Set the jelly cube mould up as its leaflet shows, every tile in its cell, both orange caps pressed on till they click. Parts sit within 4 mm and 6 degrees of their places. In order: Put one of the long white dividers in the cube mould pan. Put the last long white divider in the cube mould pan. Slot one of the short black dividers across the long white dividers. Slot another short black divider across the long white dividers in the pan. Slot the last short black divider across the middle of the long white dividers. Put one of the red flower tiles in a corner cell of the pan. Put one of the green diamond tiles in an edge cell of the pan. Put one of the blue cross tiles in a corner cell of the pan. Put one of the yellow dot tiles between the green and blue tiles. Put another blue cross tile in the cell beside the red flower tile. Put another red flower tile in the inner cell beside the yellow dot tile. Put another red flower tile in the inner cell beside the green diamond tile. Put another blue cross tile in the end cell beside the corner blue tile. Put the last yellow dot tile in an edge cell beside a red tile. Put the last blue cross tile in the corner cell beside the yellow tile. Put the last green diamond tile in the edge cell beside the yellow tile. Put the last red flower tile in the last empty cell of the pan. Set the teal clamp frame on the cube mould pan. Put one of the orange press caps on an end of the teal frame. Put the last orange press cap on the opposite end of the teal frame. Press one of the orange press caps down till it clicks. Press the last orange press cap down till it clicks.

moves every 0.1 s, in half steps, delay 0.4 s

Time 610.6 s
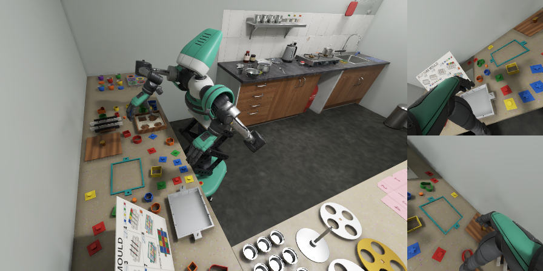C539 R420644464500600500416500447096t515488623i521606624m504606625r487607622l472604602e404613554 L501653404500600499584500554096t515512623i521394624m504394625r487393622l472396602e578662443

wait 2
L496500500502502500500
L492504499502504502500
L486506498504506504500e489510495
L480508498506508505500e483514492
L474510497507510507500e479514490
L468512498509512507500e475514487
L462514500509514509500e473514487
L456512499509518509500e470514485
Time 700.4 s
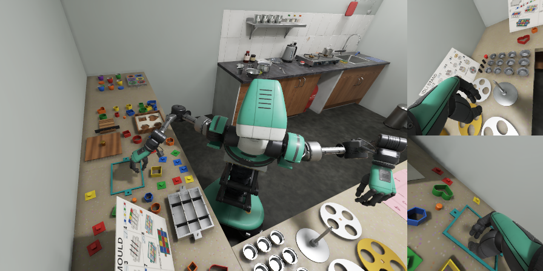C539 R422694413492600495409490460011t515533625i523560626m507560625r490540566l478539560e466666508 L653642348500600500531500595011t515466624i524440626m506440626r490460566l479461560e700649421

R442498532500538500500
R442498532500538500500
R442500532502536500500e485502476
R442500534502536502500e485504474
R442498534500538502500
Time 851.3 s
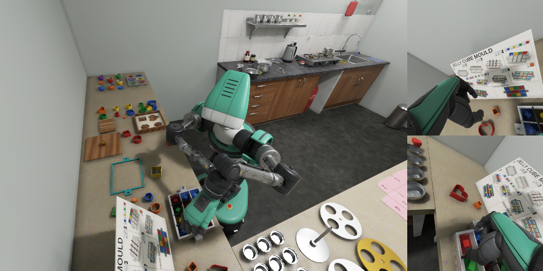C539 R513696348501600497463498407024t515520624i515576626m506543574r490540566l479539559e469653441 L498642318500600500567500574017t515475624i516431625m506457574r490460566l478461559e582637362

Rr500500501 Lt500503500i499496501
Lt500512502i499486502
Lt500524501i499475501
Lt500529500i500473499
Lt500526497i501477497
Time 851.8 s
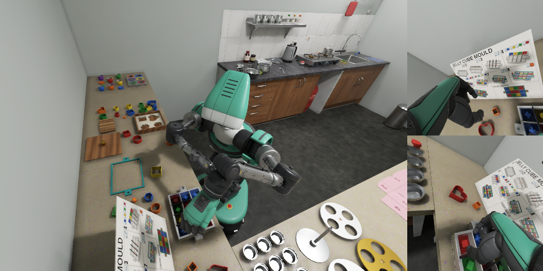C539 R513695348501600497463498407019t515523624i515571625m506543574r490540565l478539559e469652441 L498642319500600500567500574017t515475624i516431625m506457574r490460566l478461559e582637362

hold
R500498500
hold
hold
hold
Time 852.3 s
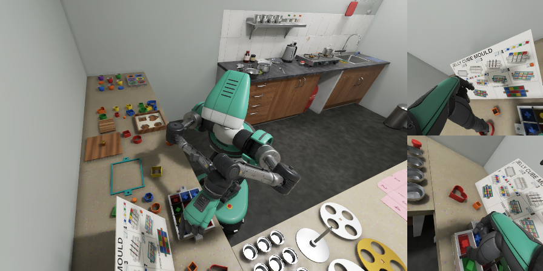C539 R513695348501600497463498407020t515522624i515571625m506544574r490540566l479539559e469652441 L498642319500600500567500574062t515505625i515400625m506457574r490460566l478461559e582637362

Rt500497501i500505501
Rt500489502i500513502
Rt500477501i500526500
Rt500473499i500527498
hold
Rt500489498
Rt500493499i500504499
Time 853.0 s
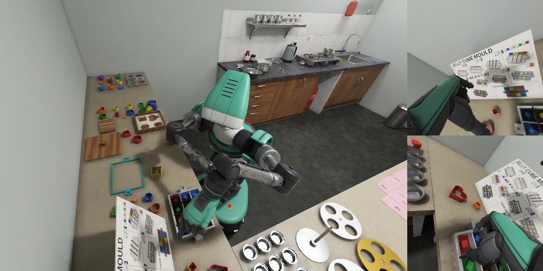C539 R513695348501600497463498407026t515518625i515576626m506544574r490540566l479539559e469652441 L498642319500600500567500574071t515512623i516396624m506457574r490460566l478461559e582637362

Ri500503499
hold
R498500504t500508501i500492502 L500500502t500492501i499503501
R485500508500496500500t500514501i500488501 L493506507t500487501i499509501
R468500519500488500500t500515499i500488500 L482516516t500485500i499512501
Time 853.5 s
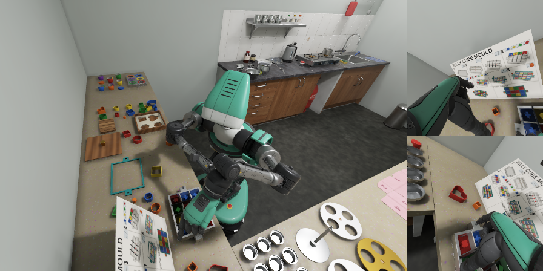C539 R513695348501600497463498407069t515490623i515605624m506544574r490540566l479539559e469652441 L498642319500600500567500574071t515512623i516396624m506457574r490460566l478461559e582637362

R442502532500480500500t500512493 L465532528t500488495i500511498
R419504543500472500500t500512486i500493491 L451544539t500488488i500510491
R408504550502468500500t501511484i501489483e413514575 L445550546t501488484i501511485
R406504554502468500500t501510489i501489484e423514578 L442554550t501490487i501511485
R406504554502468500500t501512494i501491490e431520581 L442556552t500495493i500505492
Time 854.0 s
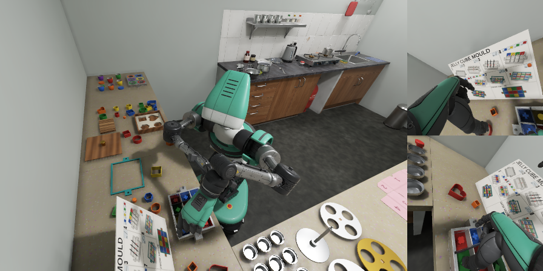C539 R508695351501600497469498405049t515503624i515590626m506544574r490540566l479539559e464653443 L495645321500600500567500574052t515498624i515407626m506457574r490460566l478461559e582638362

R406506552502466498500t501510498i501490497e441522580 L442554550t500497497i501503496
R404506552502466498500t501511499i501490499 L445552546t500499499
R404504552502466500500t500502500i500499499 L451544541t500497499i501504497m500500498r500500498l501500499e469502505
R406504552502466500500t499499499i500499499m500500499r500500499l500500499 L466534531t500499500i500501499m500500501r500501500l501500500
R406502552502466500500t499494500i500497500m500500501r500500501l500500501 L482516520i500501500m500500501r500500501
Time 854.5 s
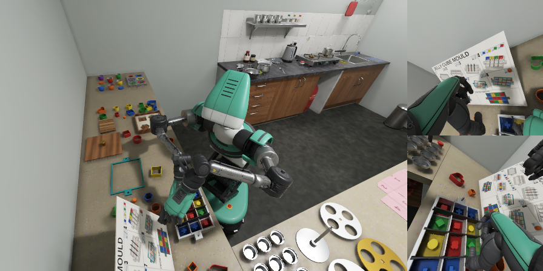C539 R482696365500600498498498400024t516521607i516576608m506544574r490540566l479539559e443657463 L480660334500600500567500574029t516483607i516422609m506457574r490460566l478461559e576642361

R406506552502466500500t501500500 L493510509m500500501r500500501
R406506550502466502500t501503500i500496500m500500501r500500501
R408504550500468502500t501504500i500497500 L500500498
R419502545500470500500t500504500
R440502534502478500500t500503500e497500512
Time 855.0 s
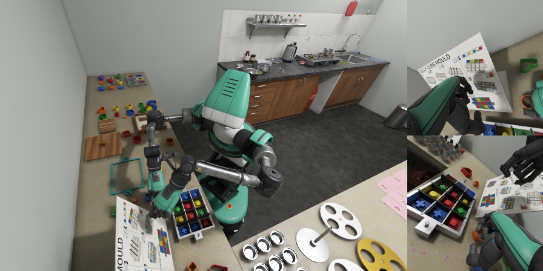C539 R456698379501600499529499404017t516523606i517568607m506543574r490540566l478539559e433664482 L470669342500600500567500574026t516481606i516425607m506457575r490460566l479461559e569643362

R464502520502486500500t500500499i500498499m500500499r500500499l501500499
R483500510t500502498i501495498m500500497r500500497l501500498
Rt500499500i500499500m500501500r500500499l500500499
Rt500502500i500498500m500501500
Rt500500501i499502501m500500502r500500501l500500501
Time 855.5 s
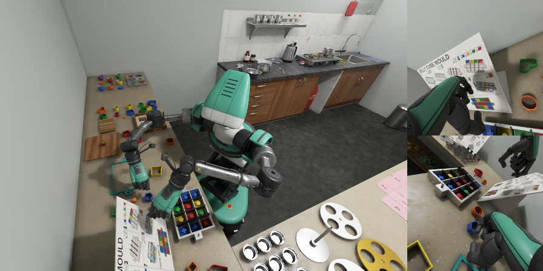C539 R435699391501600500552499415010t517529606i518565608m506543574r490540567l478539560e431667490 L469669342500600500567500574026t516481607i516425607m506456574r490460566l479461559e568644362

Rr500500501 B500499498
B497491489
Ri500501500 B493478473
B489466458
B487459449
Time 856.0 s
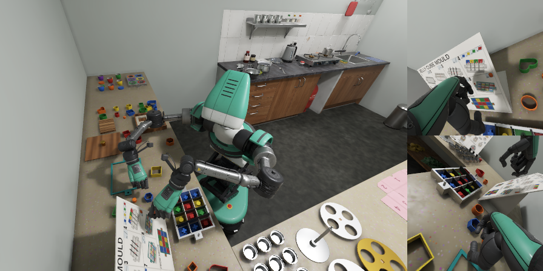C539 R433699391500600500554500416009t517530606i518563607m506544574r490540565l479539559e431667491 L469669342500600500567500574026t516481607i516425607m506456574r490460566l479461559e568644362

R495500508498500500500 B486458449
B488464456
B492476469
B497490485
hold
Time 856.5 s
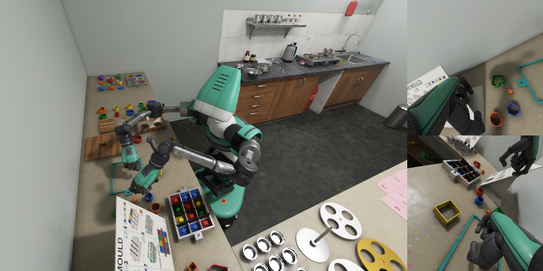C539 R413699424500600500541500409009t517529606i518564607m506543574r490540566l479539560e425667518 L442669371500600500577500564026t516481607i516425607m506456574r490460566l479461559e547644374

hold
hold
hold
R500498504
hold
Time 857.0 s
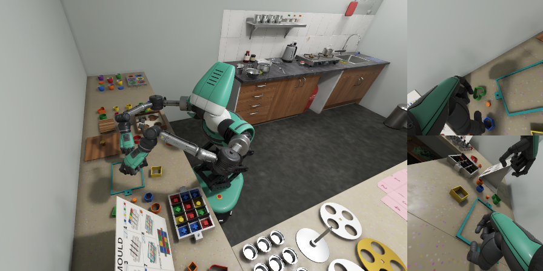C539 R405699443500600500535500406009t517529606i518564607m506543574r490540566l479539560e423667542 L430669387500600500581500559026t516481607i516425607m506456574r490460566l479461559e530644386

hold
hold
hold
R500514502 L494510501500504500500
R500528502 L484528498500508500500
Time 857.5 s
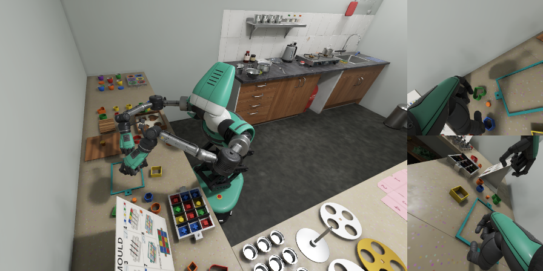C539 R405699443500600500535500406009t517529606i518564607m506543574r490540566l479539560e423667541 L430669388500600500581500558026t516481607i516425607m506456574r490460566l479461559e531644386

R500534502 L468554497500512500500
R500532502 L456572495500518500500
R500518502 L450584497500522500500
L450588497500524502500e473538507
L456594497500520502500
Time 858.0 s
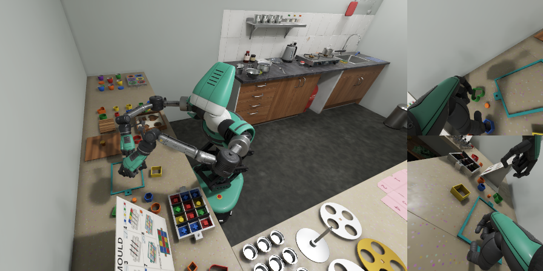C539 R405703443500600500535500406009t517529606i518564607m506543574r490540566l479539560e423669541 L427673387500600500583500555026t516481607i516425607m506456574r490460566l479461559e530645386

L464594496500516502500
R500500500 L476574497500510502500
L490544499500504502500
L498518500500502502500
hold
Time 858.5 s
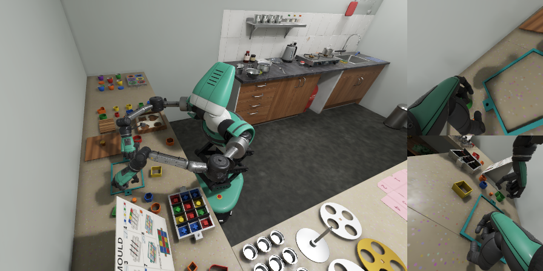C539 R405706444500600500535500406009t517529606i518564607m506543574r490540566l479539560e423671542 L415698386501600500592499538026t516481607i516425607m506456574r490460566l479461559e522656388

hold
hold
L515484496
L533466490
L560458482e556478470
L583462475
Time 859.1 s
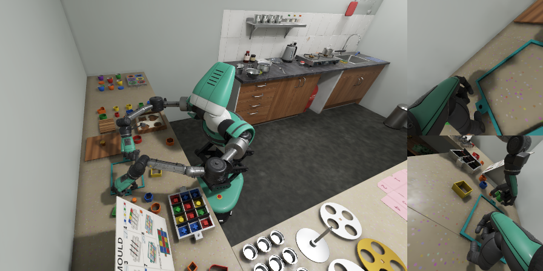C539 R405706444500600500535500406009t517529606i518564607m506543574r490540566l479539560e423671542 L412706386500600500594500534026t516481607i516425607m506456574r490460566l479461559e520662389

L596476468
L600490467
L602498465
L604500465e600502483
L604500467502498498500
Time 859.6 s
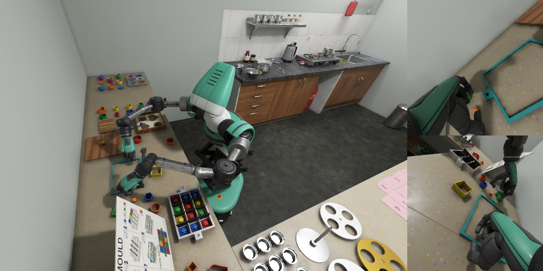C539 R404706444500600500535500406009t517529606i518564607m506543574r490540566l479539560e423671542 L424699382499600499594501535026t516481607i516425607m506456574r490460566l479461559e532658382

L602498467
L602498465
L602500467
L602500467
L602498467
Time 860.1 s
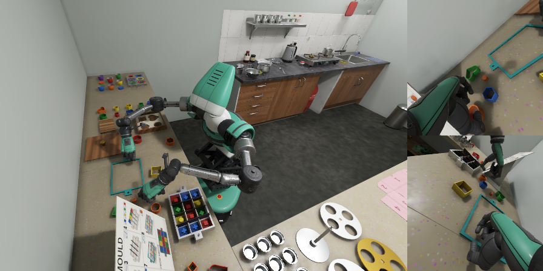C539 R404706444500600500535500406009t517529606i518564607m506543574r490540566l479539560e423671542 L452697373499600500594501535026t516481607i516425607m506456574r490460566l479461559e560660376

L602498465
L602500465
L598498469
L590498472
L567498479
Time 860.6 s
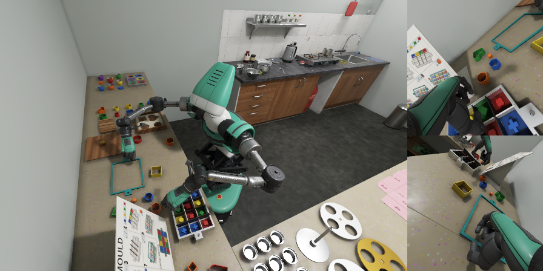C539 R404706444500600500535500406009t517529606i518564607m506543574r490540566l479539560e423671542 L480697363499600500593501536026t516481607i516425607m506456574r490460566l479461559e586663381

L542500486
L519500492
hold
hold
hold
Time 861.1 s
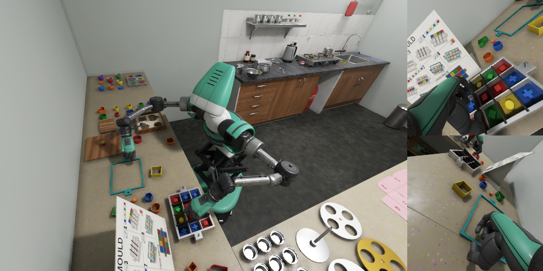C539 R405706444500600500535500406009t517529606i518564607m506543574r490540566l479539560e423671542 L504697355500600499593501536026t516481607i516425607m506456574r490460566l479461559e605664391

L502502500
L502506500500498500500
L504510500
L504510498
L504510498
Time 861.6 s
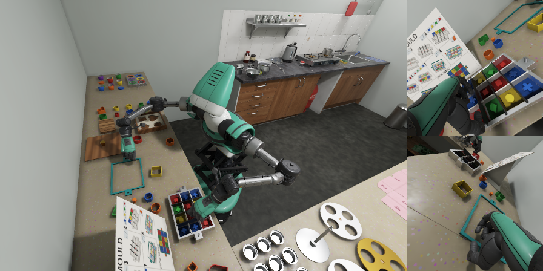C539 R404706444500600500535500406009t517529606i518564607m506543574r490540566l479539560e423671542 L507697354500600500593500536026t516481607i516425607m506456574r490460566l479461559e606664392

L502510498
L500510500
L500510500
L502512500
L502512500e504508500
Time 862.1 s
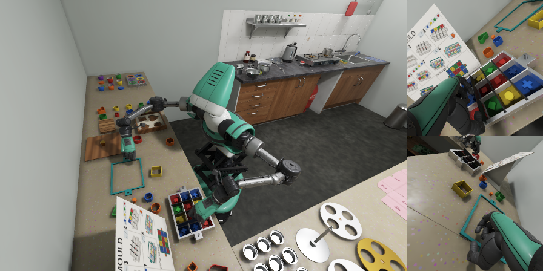C539 R405706444500600500535500406009t517529606i518564607m506543574r490540566l479539560e423671542 L508700354500600500593500536026t516481607i516425607m506456574r490460566l479461559e607664393

L500510500
L500508498
L500510500
L500510500
L500508500
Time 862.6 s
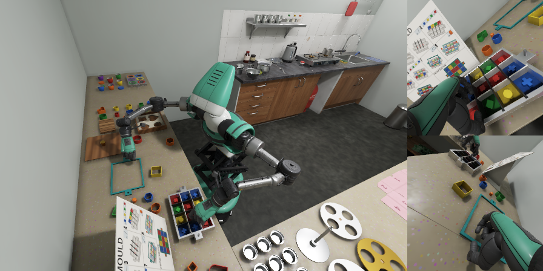C539 R405706444500600500535500406009t517529606i518564607m506543574r490540566l479539560e423671542 L508703354500600500593500536026t516481607i516425607m506456574r490460566l479461559e608665393

hold
hold
hold
L502484500
L500468502
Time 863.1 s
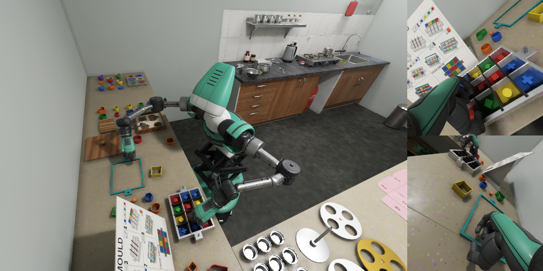C539 R404706444500600500535500406009t517529606i518564607m506543574r490540566l479539560e423671542 L508705354500600500593500536026t516481607i516425607m506456574r490460566l479461559e608665393

L487462505
L473468509
L448480518
L423494526
L408500530
L404500534
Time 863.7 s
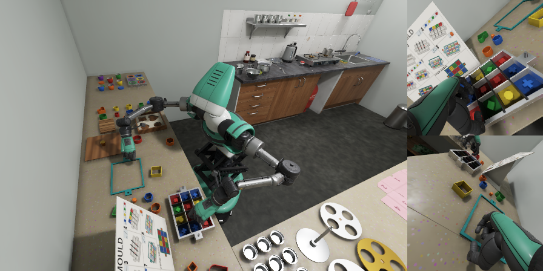C539 R405706444500600500535500406009t517529606i518564607m506543574r490540566l479539560e423671542 L507700354500600500593500537026t516481607i516425607m506456574r490460566l479461559e607665392

L404498534
L402498533e415486471
L402498533e412482476
L402498533
L402502533
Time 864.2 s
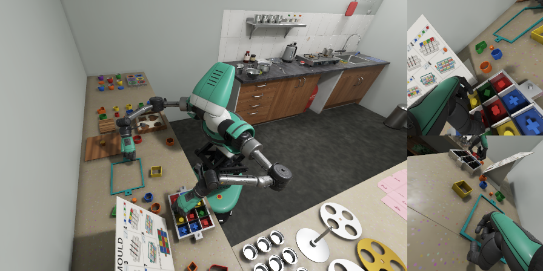C539 R404706444500600500535500406009t517529606i518564607m506543574r490540566l479539560e423671542 L486698361500600500593500536026t516481607i516425607m506456574r490460566l479461559e591663383

L402498533
L404498534498502502500
L404498534
L402500533e402486517
L402500533
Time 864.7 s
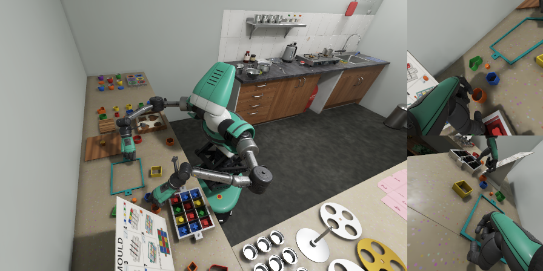C539 R404706444500600500535500406009t517529606i518564607m506543574r490540566l479539560e423671542 L459698370500600501593499536026t516481607i516425607m506456574r490460566l479461559e566660377

L402500531
L406504530
L421520526
L441536520
L467538510
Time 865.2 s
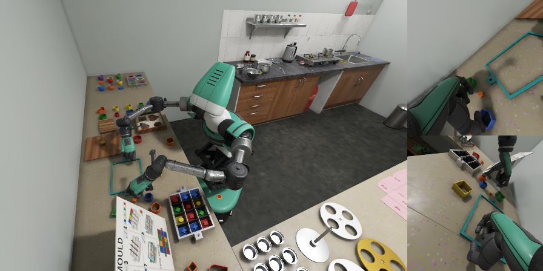C539 R404706444500600500535500406009t517529606i518564607m506543574r490540566l479539560e423671542 L431698379500600500594500535026t516481607i516425607m506456574r490460566l479461559e539658380

L488530503
L498516498
hold
L502498500500502500500
hold
